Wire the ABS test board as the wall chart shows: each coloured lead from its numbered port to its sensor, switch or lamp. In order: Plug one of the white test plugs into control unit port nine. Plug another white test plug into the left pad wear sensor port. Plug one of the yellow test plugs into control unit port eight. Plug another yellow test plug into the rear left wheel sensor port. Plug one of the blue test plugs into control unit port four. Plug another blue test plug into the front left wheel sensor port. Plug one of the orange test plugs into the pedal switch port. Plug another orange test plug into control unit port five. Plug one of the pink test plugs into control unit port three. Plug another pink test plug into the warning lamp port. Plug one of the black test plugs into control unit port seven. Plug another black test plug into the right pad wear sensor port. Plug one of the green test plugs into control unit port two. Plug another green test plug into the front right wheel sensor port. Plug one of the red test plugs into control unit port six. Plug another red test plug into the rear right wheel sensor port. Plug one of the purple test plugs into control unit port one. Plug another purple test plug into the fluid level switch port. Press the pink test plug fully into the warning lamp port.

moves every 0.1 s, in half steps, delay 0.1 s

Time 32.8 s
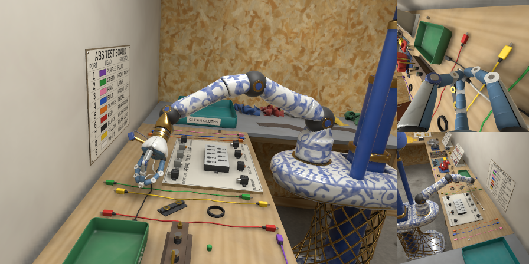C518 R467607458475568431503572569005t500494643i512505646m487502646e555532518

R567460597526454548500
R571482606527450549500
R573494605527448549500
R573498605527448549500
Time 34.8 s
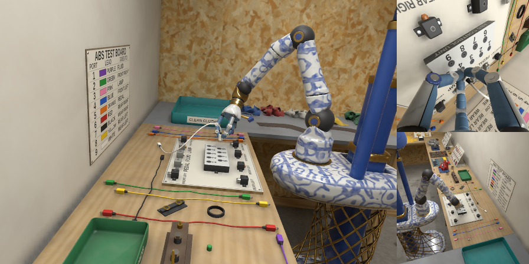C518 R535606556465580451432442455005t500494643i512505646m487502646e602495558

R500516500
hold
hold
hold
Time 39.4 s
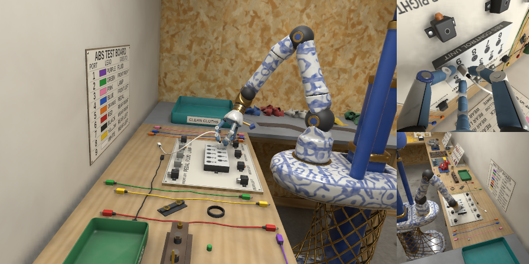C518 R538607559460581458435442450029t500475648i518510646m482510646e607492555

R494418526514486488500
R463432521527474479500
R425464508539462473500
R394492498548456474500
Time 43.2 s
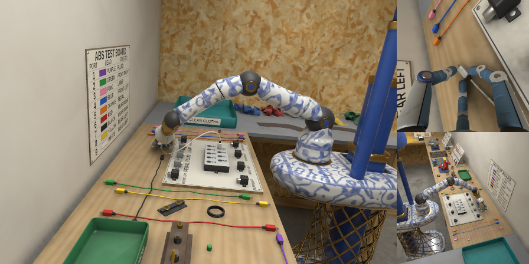C518 R463625571472567569525574438027t500478647i518510646m482510646e550540527

hold
Rm500501501
Ri500501501
Ri500502501
Rt500504500i498500501m502500501
R498502501t500506500i496498500m505498500
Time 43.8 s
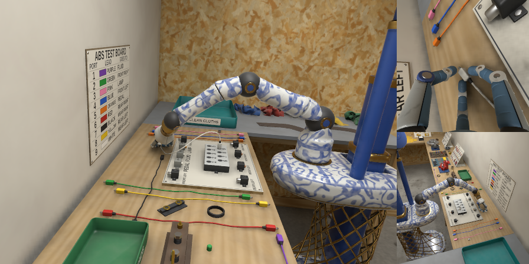C518 R463625572472567569525574438026t500478647i518510647m482509647e550541527

Rt500506500i495498500m505498500
Rt500506500i495498500m505498500
Rt500506500i495498500m505498500
Ri498500499m502500499
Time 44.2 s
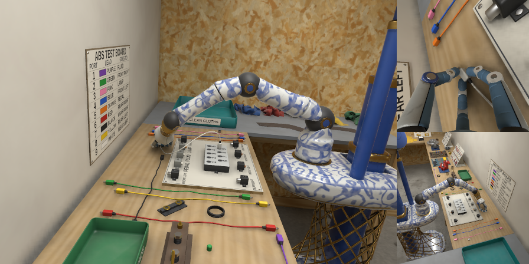C518 R463626572472567569525574438015t500486647i514507647m486507647e550541527

Rt500505497i491496495m509496495
Rt500511493i482491489m518491489
Rt500517488i474486481m526486481
Rt500517489i472486480m528486479
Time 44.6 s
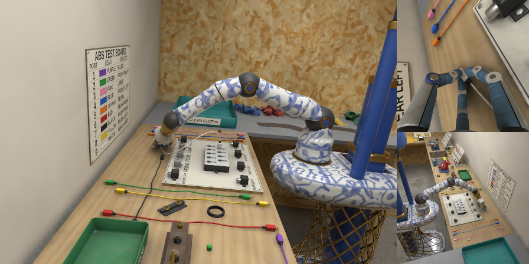C518 R463626572472567569525574438008t500492644i513505646m487505646e550541527

Rt500515490m528487479
Rt500514491i472488480m528488480
hold
hold
R501476502
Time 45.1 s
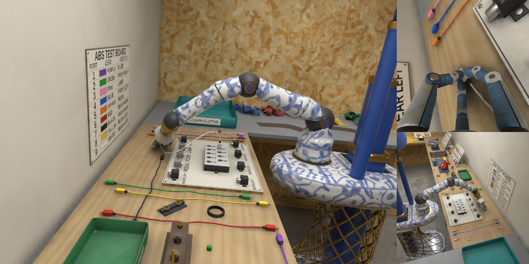C518 R463626572472567569525574438006t500493643i512504645m488504646e550541527

R503450500499500498500
R512430499489498488500m529489480
R519416499479498473500
R530410501467496460500
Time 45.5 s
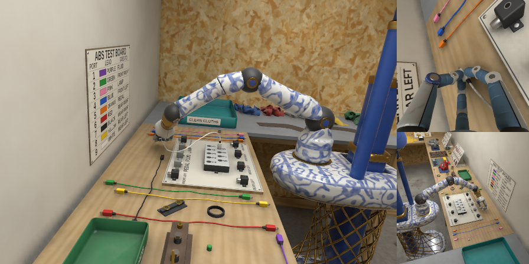C518 R464614572476572565530569435006t500493643i512504645m488504646e554532532

R535414498459494451500t500513492i471489480m529489479
R535426495460492453500
R533444494464492459500
R533450494468492464500
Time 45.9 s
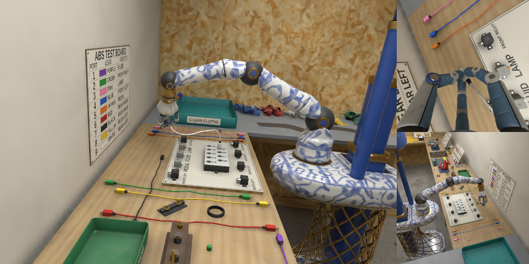C518 R472597570499591543551537423006t500493643i512504645m488504645e553535543

R554456480467484462500
R587462457464472459500
R605472441467464462500
R610488431474460469500t500512493i470490479m530490479
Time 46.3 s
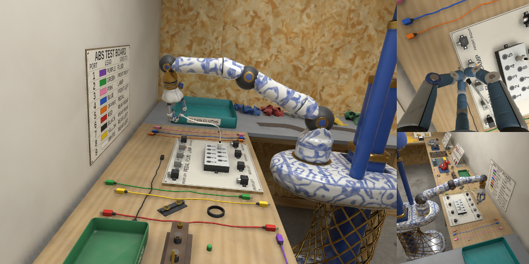C518 R486588563520596522569502428006t500493643i512504645m488504645e557528547

R611498425476460476500
R614498423474460477500
R614498423474460477500m531490478
R613500421472460478500i470489478
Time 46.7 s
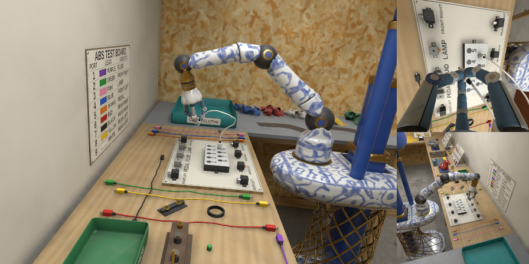C518 R511588547531594513586478454006t500493643i512505645m488504646e572510547

R615500420471460479500
R616498422469460480500
R613504424470460477500t500511494
R610510423470460475500i469489478
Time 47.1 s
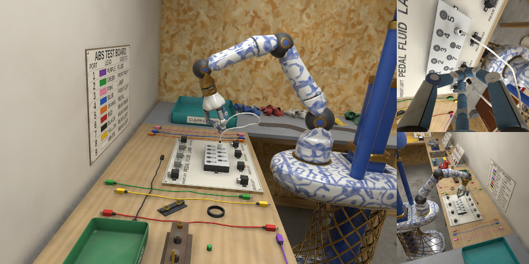C518 R536588530541591506591459488006t500493643i512505645m488504646e584500546

R579536442478468472500
R537570472492482471500m531489477
R509586492500492478500
R502576499500498490500i469489477
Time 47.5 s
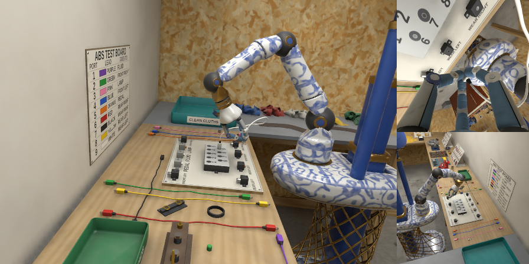C518 R550598520558582506581442511006t500493644i512505645m488504646e576506546

R503556500t500510494m532490477
R500538500
R500520500
hold
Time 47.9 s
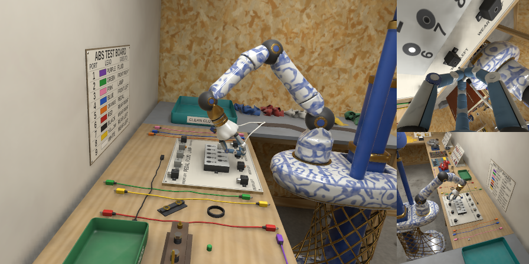C518 R550609520560580506579440511006t500493644i512505645m488504646e571511547

hold
R500500500
hold
hold
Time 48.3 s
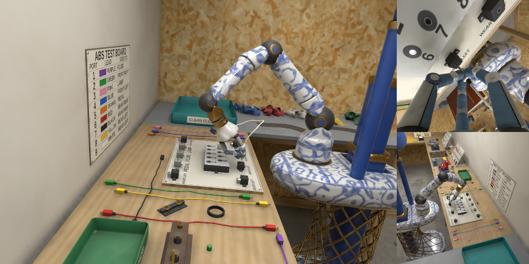C518 R550610520559580506580440511006t500493644i512505645m488504646e571510547

Rt500509495i469490477
hold
R500500500501500502500
R500500500502500503500
R500506500
R500510500t500508495i468490477
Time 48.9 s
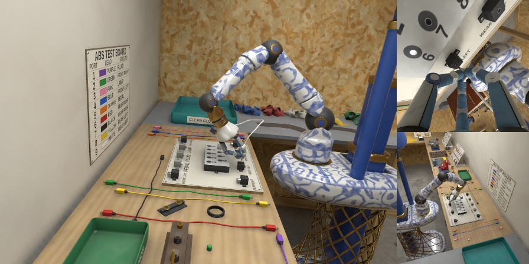C518 R550610520558581507580441511006t500493644i512505645m488504646e571510546

R500512500
R500512500
R500516500t500508496m532491477
R500520500
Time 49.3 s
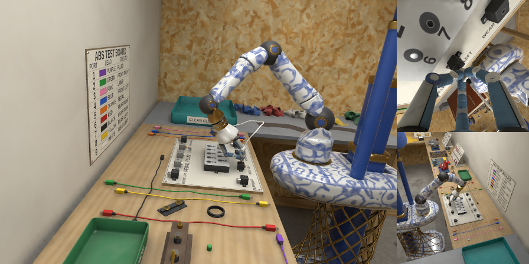C518 R550612520558581507580441511006t500493643i512505645m488505645e570512547

R500522500
R501526502t500506497i469490477
R501522502
Rt500513491i473485481m527485480
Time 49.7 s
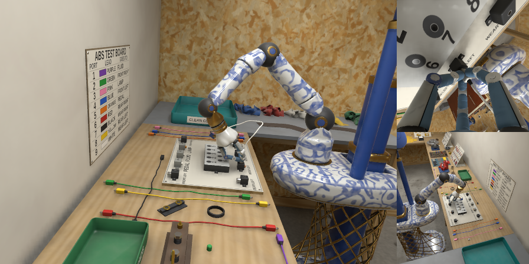C518 R550615520559581507580441510006t500495642i512507645m488507645e568513547

R503510500
R503502500500500503500
R503500500
hold
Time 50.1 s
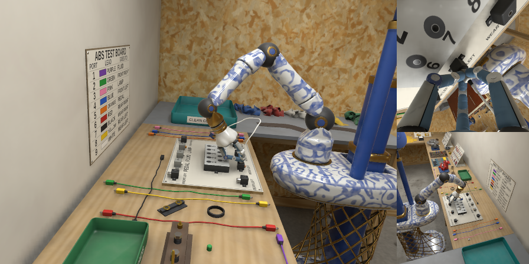C518 R550615520558581506581442510005t500496642i513506645m488506645e569512547

Rm527486481
hold
hold
R500500500
hold
hold
hold
R500500500
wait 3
Rt500511493i477490486m523490486
Rt500504498i491496496m509496496
Rt500499500i501500500m499500500
Rt500499500i501500500m499500500
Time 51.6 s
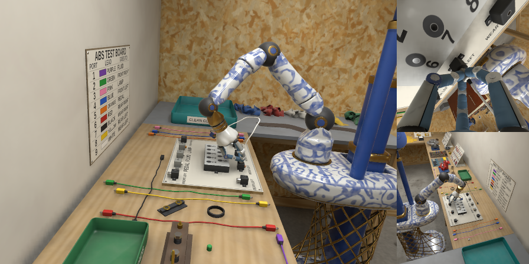C518 R550614520558581506581442511008t500494643i514506646m486506646e569512547

Rt500498499i501500499m499500499
Rt500498499i501501499m499501499
Rt500493501i504503500m496503500
Rt500490503i505504501m495505501
Rt500490503i503504501m497504501
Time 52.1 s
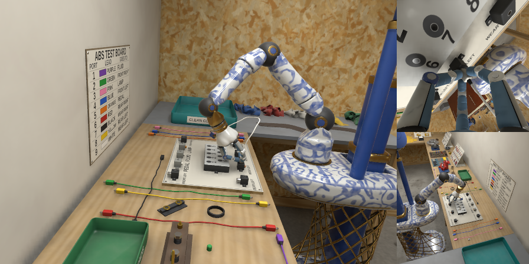C518 R550615520558581506581442511019t500487643i518508646m483508646e569512547

Rt500493503i501502501
Rt500496502
hold
R500500500500498500500t500499500
R490484500494490499500t500499500
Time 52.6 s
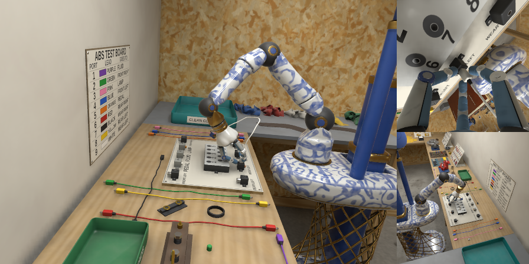C518 R550615520558581506581442511026t500480646i519510647m482510646e569512547

R475464496486482498500e499504513
R465450481478470496500e490516524
R459442465472460495500e479530529
R454430452467452494500e463558545
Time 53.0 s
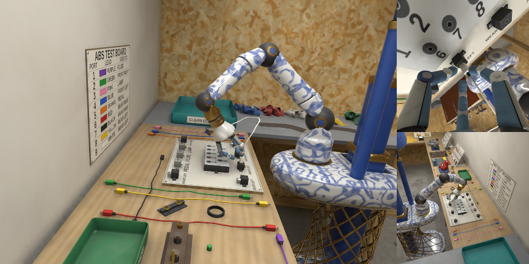C518 R544606517558581507576443532026t500479646i519510647m482511646e567515551

R453416443463448496500e446592555
R463392457474466501500e465562534
R477370477489488508500e502496499
R477364482499502520500
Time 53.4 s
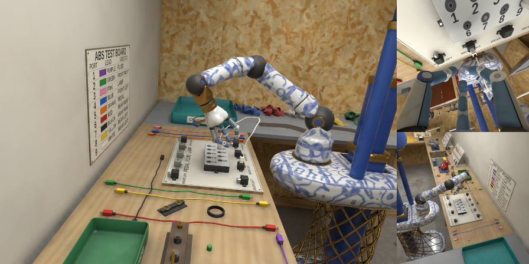C518 R535585507555583506562454563026t500479646i519510647m482511646e562524557

R464370476505510531500
R434404458506518540500
R407444440506522547500
R389474431505522553500
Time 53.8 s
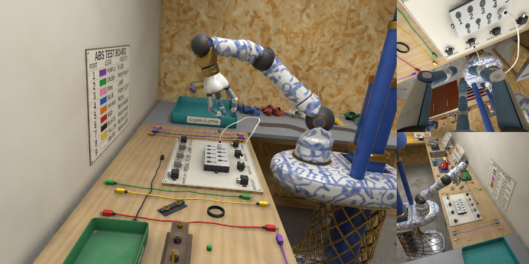C518 R523562500533594504578470555026t500479646i519510647m482511646e565516545

R384490427502522555500
R384498427497524556500
R381500427496524557500
R379500428494524555500
